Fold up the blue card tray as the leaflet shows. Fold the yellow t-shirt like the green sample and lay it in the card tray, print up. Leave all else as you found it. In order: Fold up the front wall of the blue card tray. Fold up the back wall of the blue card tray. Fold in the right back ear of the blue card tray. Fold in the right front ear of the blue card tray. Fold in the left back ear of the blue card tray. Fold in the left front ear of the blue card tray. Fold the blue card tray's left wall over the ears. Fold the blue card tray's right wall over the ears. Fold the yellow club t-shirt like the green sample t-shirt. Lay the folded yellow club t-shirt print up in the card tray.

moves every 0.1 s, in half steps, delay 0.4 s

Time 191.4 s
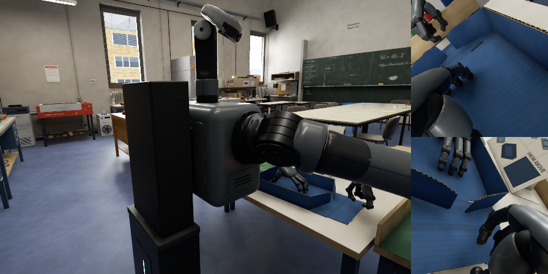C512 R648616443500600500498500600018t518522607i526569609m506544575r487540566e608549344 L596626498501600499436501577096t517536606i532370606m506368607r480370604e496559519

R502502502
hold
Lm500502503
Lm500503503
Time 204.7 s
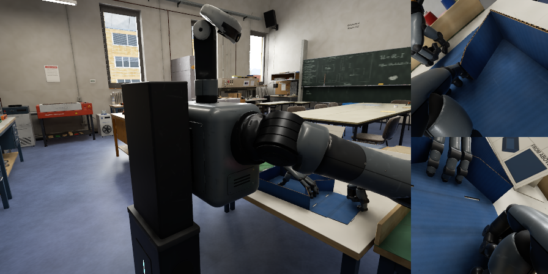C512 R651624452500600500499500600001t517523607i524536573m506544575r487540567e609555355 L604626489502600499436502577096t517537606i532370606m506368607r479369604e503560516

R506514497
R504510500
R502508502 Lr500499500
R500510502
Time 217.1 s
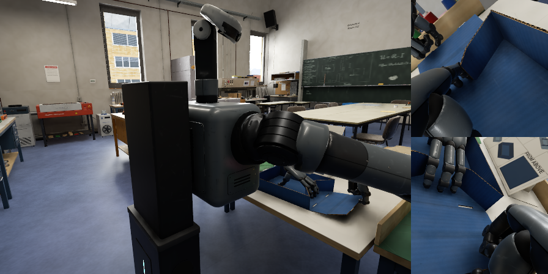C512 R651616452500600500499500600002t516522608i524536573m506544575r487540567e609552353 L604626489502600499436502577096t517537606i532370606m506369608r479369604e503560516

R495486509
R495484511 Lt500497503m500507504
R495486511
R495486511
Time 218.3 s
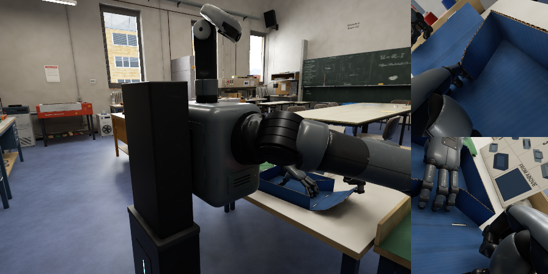C512 R647607456500600502499498600002t515521608i524536573m506544575r487540567e610549353 L604626489502600499436502577096t517537606i532370606m506369608r479369604e503560516

hold
R495498511502500500500
R490492517506500501500e502494498
R488490519506500501500
R486492520506500501500
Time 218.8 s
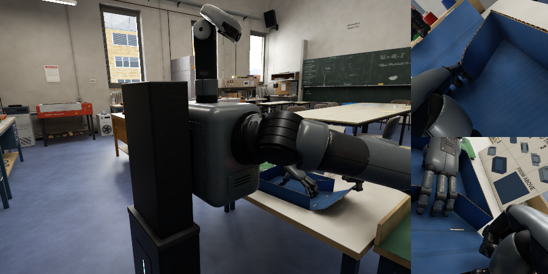C512 R647605457500600503499497600002t516521608i524536573m506544575r487540567e610549353 L604626489502600499436502577096t517537606i532370606m506369607r479369604e503560516

R486492522506500499500
R486494522506500501500
R482496524508500501500
R479496528510500501500
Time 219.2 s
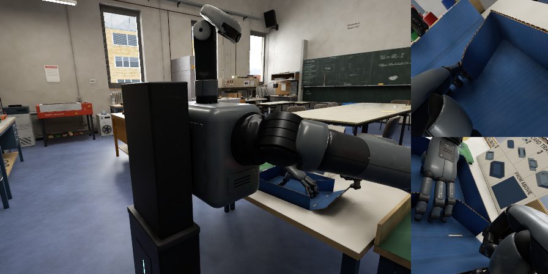C512 R645603459500600506499494600002t516521608i524536573m506544575r487540567e611548352 L604626489502600499436502577096t517537606i532370606m506369607r479369604e503561516

R479496528510500501500 Lm500507504
R481496526510500501500
R482496520510494501500 L498516500
R481498514508488501500
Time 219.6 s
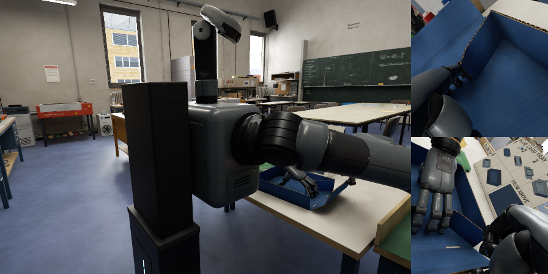C512 R642600463500599511499489599001t516522607i524536573m506544575r487540567e610548352 L604626489502600499436502577096t517537606i532370606m506369607r479369604e503560516

R481498510508486501500
R481498510510484501500
R481502508512482501500 L498508502496500498500
R481502508512480503500 L498500502487500491500
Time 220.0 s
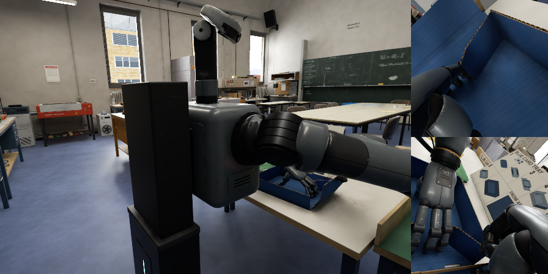C512 R637598468499598519497481598001t516522607i524536573m506544575r487540567e610550353 L604626489502600499436502577096t517537606i532370606m506369607r479369604e503560516

R481504508510480503500 L496492502480500486500m500505502
R481504508510478503500 L496488502478500482500m500496498
R478508504511476505500 L496486502476500480500m500494497
R480512502509476505500 L496488504476500480500m500494497
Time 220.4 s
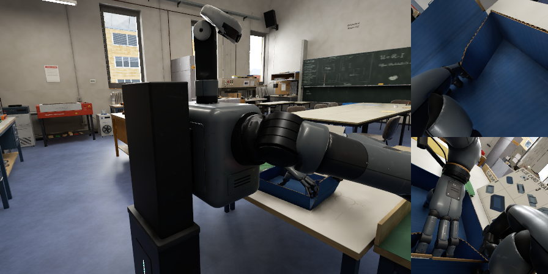C512 R633598470496597526485474595001t516522608i524536573m506544575r487540567e609552353 L604626489503600498436504577096t517537606i532370606m506371609r479369604e503561516

R480516502509474505500 L496488504476500482500
R480520502509474505500e496518521 L496490502478500484500t501497503e481518496
R482522498507476505500 L498494502482500486500e485514495
R485524495505480506500i500499500 L500498502487500489500
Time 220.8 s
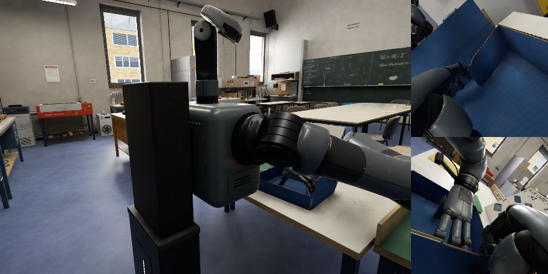C512 R629598472490594532470466589001t516522608i524536573m506544574r487540567e608556354 L604622489513598484437521575096t516537606i532370606m506372609r479369604e497564517

R487526493503480506500
R487528493503480506500
R489528493503480506500
R494520497505484506500 Lt501497502
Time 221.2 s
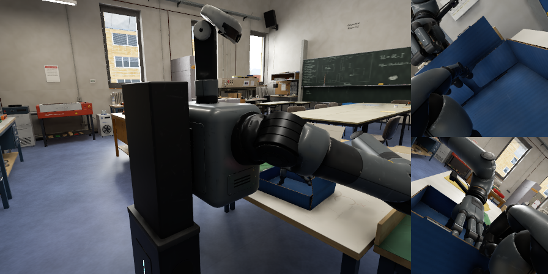C512 R625598472483592536457460581002t516522607i524536572m506545574r487540567e608559359 L603619490523594473440535572096t516537606i532370606m506369608r479369604e493566517

R496512498502490504500
hold
hold
hold
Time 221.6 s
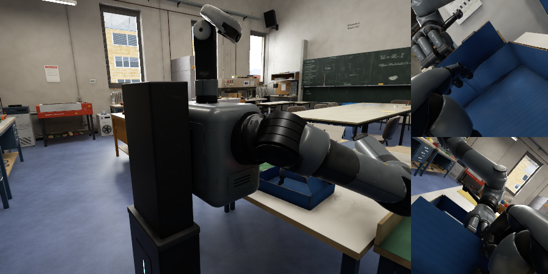C512 R622601471474590535445456571001t517522607i524535572m506544575r487540567e607562364 L603618490525592470441539570096t517537606i532370606m506369608r479369604e493567516

Li499505506m500505507r501505506
hold
Li499512507m500513506r502515508
Li498515508m500516506r502515507
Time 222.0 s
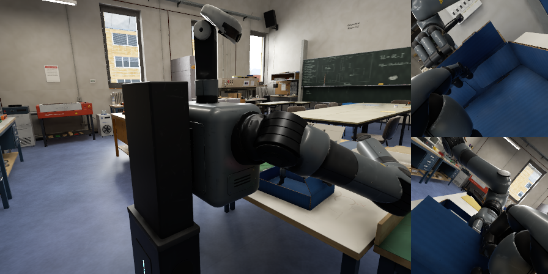C512 R621602471471589536443454568001t517522607i524535572m506544575r487540567e607562365 L603618490525592470441539571096t517537606i532370606m506369608r479369604e493567516

Li498515507m500515505r502516507
Li498514506m500511505r502516505
Li498515504m500511504r502516504
R502506500 Li499514504m500511504r502516503
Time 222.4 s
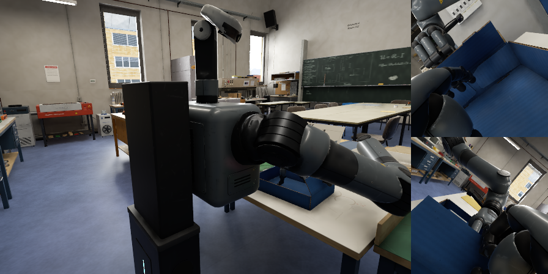C512 R621602471471589536443454568001t517522607i524535572m506544575r487540567e607562365 L603618490525592470441539571096t517537606i531379614m506379615r481380612e493567516

Li499513503m500512503r501514502
Li499511502m500512502r501513502
Li499512502m500512502r501512501
Li499511502m500512502r501512501
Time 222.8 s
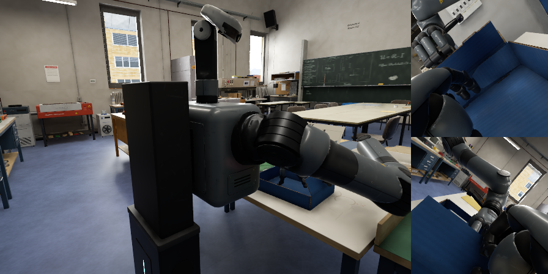C512 R621602471471589536443454568001t517522607i524535572m506544575r487540567e607562365 L603618490525592470441539571096t517537606i529399621m506395621r483401618e493567516

Rt499498506i500499505m500500506r500496502 Li499511501m500511501r501512501
Ri500500507m500503509r500501507 Li499512500m500512500r501511500
Rt499497506i500504510m500504509r500502509 Li499513500m500512500r501509500
Rt499496505i500504510m500505509r500503509 Lm500512500
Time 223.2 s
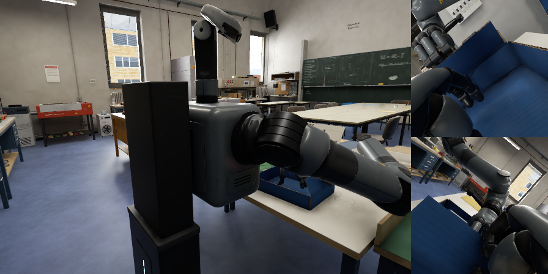C512 R621602471471589535443454568001t517522607i524535572m506544575r487540567e607562365 L603618490525592470441539571096t517537606i527412624m506408624r484415621e493567516

Rt499495505i500505510m500505509r500504509 Lm500509500
Rt499495505i500506510m500506509r500504509 L500506498m500505499
Rt499496504i500507509m500507509r500505509
Rt499496503i500507508m500507509r500506509
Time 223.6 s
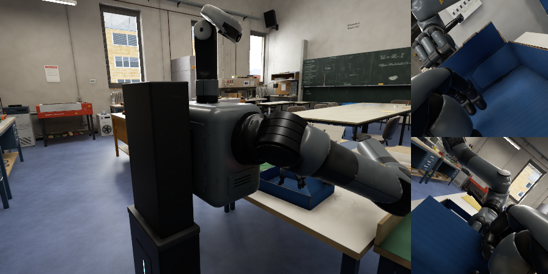C512 R621602471471589535443454568005t516520614i524537581m506546583r487541574e607563365 L603618490525592470441539571094t517537606i526429625m506425625r485430621e493567516

R498502504t499497502i500505507m500508508r500507509
Rt499497502i500503506m500509508r500505507
Rt499498501i500501504m500509508r500503506
Rt500498501i500501504m500510507r500502505
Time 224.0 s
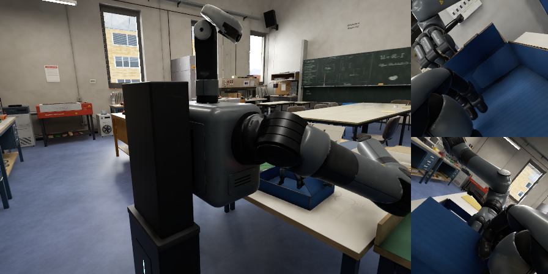C512 R621602471471589535443454568017t515514620i524544594m506551592r487545586e607563365 L603618490525592470441539571089t517537606i525432625m506432624r486432621e493567516

Rt500497501i500501504m500511507r500501505
Ri500502504m500511506r500501505
R500504500i500502504m500508505r500502505
R500504498t500499500i500502504m500502504r500502505
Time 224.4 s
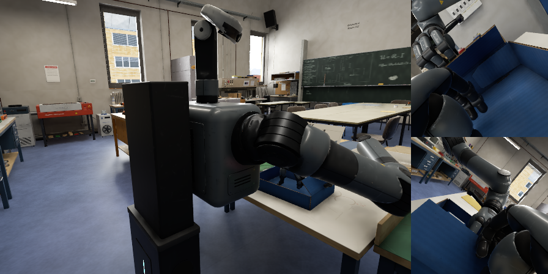C512 R621602471471589535443454568027t513510622i524548601m506560601r487551595e607563365 L603618490525592470441539571088t517537606i525432625m506432624r486432621e493567516

Ri500502504m500494503r500502505
R500504500i500502504m500493503r500502504
R500506500i500502504m500492502r500502504
R502508500i500502504m500492502r500503504
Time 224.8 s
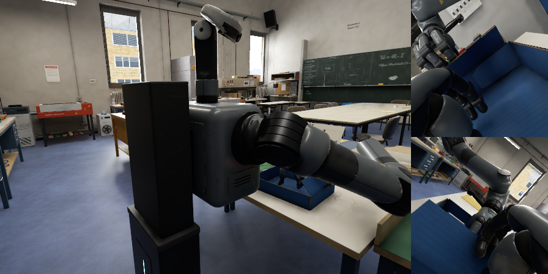C512 R621602471471589535443454568036t513507623i524550607m506570607r486553602e607563365 L603618490525592470441539571088t517537606i525432625m506432624r486432621e493567516

R502510500i500503504m500495502r500503504
R502510500498500498500i500503504m500500504r500503504
R502512500496500498500i500504503m500507505r500503504
R500512502496500498500i500504503m500514506r500503504
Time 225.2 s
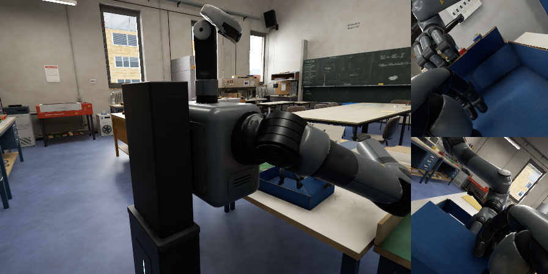C512 R621602471471589535443454568035t513507623i524553612m506563611r486556608e607563365 L603618490525592470441539571088t517536607i525432625m506432624r486432621e493567516

R498514502496500496500i501504503m500514505r500503504
R498514504496500496500i500504503m500515504r500503503
R498514504496500496500i500503503m500514504r500504503
R498514504493500495500i500503503m500509503r500504503
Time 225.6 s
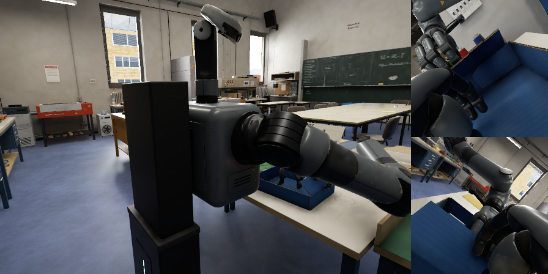C512 R621603470471589534443455569037t513507623i525556616m506564616r486560613e607563365 L603618490525592470441539571088t517536607i525432625m506432624r486432621e493567516

R498516504491500493500m500497501r500504503
R496518504489500489500i501505503m500490498r500503503
R495520507485500488500i501507503m500490498
R497518506485500488500i501509503m500494498
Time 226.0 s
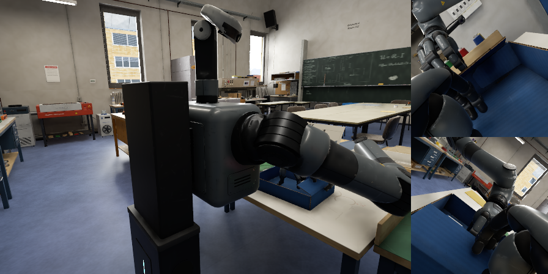C512 R621605471473591532442458570047t513507623i525559619m506582621r486565618e607563366 L603618490525592470441539571088t517536607i525432625m506432624r486432621e493567516

Ri501509503
R500508502i501507503
Rt500501501i500503502
R502506500i500500502
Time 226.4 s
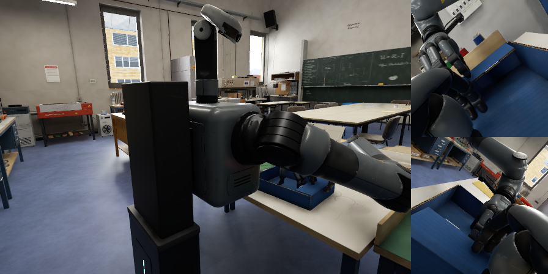C512 R620608471480595524439469573045t513506623i525562621m506574620r486568621e607561367 L603618490525592470441539571088t517536607i525432625m506432624r486432621e493567516

Ri500497501
Ri500496501
Rt500499500i500495500
R500506500496500496500
